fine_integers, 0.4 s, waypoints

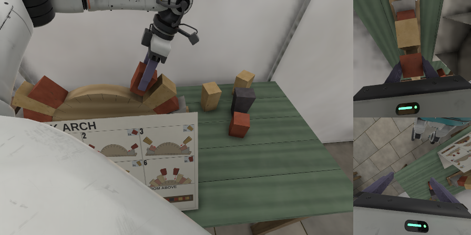R 412 -160 1237, 0 0 -100, 0 100 0, 128. L 457 408 1014, -29 33 -90, -76 -65 0, 57. Base. Head 35 49. Camera 134 45 1368, 54 38 -76, 57 -82 0
41170,-15953,123674,-11,-31407,-3,12800,45695,40753,101364,-26230,12114,6128,5688,0,0,0,6103,8552

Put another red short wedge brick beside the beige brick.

41115,-15979,123693,-9,-31414,-9,12800,45692,40708,100109,-26232,12136,6107,4669,6,-2,2,6082,8552
